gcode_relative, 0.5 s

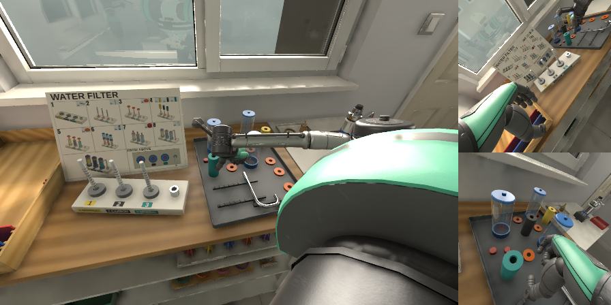R 435 -428 76, 25 2 -97, 10 -100 0, 31, tips 16 15 108, 16 79 108, 6 44 74, -10 40 66, -21 39 60. L 496 154 262, -1 -1 -100, -58 81 0, 50, tips 15 -14 124, 21 -79 125, 4 -79 125, -12 -80 122, -27 -82 109. Base. Head -45 37. Camera 93 -62 542, 52 -57 -64, -71 -70 5

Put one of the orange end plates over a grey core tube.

T1 G91 G1 X8.3 Y-45.0 Z-44.1 A0.0 B0.0 C0.0 S31.3
T2 G91 G1 X0.0 Y0.0 Z0.0 A0.0 B0.0 C0.0 S50.2
